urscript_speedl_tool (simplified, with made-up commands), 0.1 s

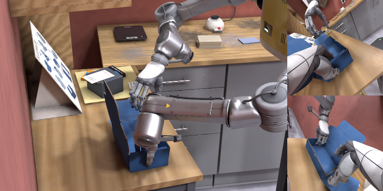R 11 783 1393, -9 98 -16, -63 -18 -75, 82, tips 11 2 134, 25 100 136, 6 100 135, -11 101 132. L 8 875 1185, -1 100 7, 14 7 -99, 4, tips 17 -42 133, 24 -64 135, 6 -62 133, -12 -60 132. Base. Camera 911, 0 47 88, 100 1 0

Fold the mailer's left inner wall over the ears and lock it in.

right: speedl(in_tool([0.006, 0.008, 0.017, 0.03, -0.14, 0.65]), a=5)
right: rq_move(35)
right: set_thumb([0.000, 0.000, 0.000])
right: set_index([0.000, 0.000, 0.000])
right: set_middle([0.000, 0.000, 0.000])
right: set_ring([0.000, 0.000, 0.000])
left: speedl(in_tool([-0.005, 0.003, 0.008, -0.07, 0.00, 0.03]), a=5)
left: rq_move(255)
left: set_thumb([0.000, 0.000, 0.000])
left: set_index([0.000, 0.000, 0.000])
left: set_middle([0.000, 0.000, 0.000])
left: set_ring([0.000, 0.000, 0.000])
set_base([0.000, 0.000, 0.00])
